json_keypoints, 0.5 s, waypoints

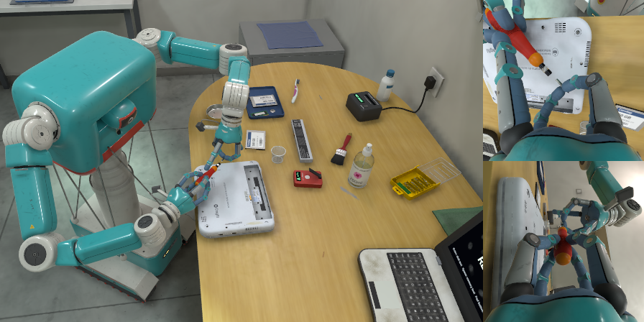R 493 -94 833, 19 98 10, 68 -21 71, 17, tips 0 -16 122, 14 0 122, 0 15 122, -16 0 122. L 511 10 839, -4 -23 -97, -98 18 0, 0, tips 0 6 111, 88 0 115, 0 -6 111, -86 0 117. Base. Camera 921 -764 1674, -30 65 -69, 90 44 3
{"right": {"points": [469.9, -211.5, 820.8, 480.5, -90.5, 820.3, 505.5, -98.3, 846.4], "thumb": [0.0, -15.8, 121.7], "index": [14.2, 0.0, 122.2], "middle": [0.0, 14.5, 122.3], "ring": [-16.4, 0.0, 122.2]}, "left": {"points": [516.3, 36.7, 955.6, 501.0, 11.5, 838.8, 520.7, 7.9, 838.8], "thumb": [0.0, 6.3, 111.1], "index": [87.9, 0.0, 115.5], "middle": [0.0, -6.5, 111.2], "ring": [-86.3, 0.0, 116.6]}, "base": [0.0, 0.0, 0.000]}

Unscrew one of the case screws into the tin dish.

{"right": {"points": [469.0, -205.2, 820.7, 484.6, -85.8, 825.4, 499.8, -90.5, 841.3], "thumb": [0.0, 7.6, 106.4], "index": [-15.9, 8.0, 99.3], "middle": [5.0, -20.4, 93.3], "ring": [13.8, 10.0, 101.1]}, "left": {"points": [516.2, 36.4, 954.5, 501.0, 11.2, 837.8, 520.7, 7.6, 837.7], "thumb": [0.0, 4.3, 108.9], "index": [89.8, 0.0, 113.9], "middle": [0.0, -1.6, 108.1], "ring": [-90.1, 0.0, 113.3]}}
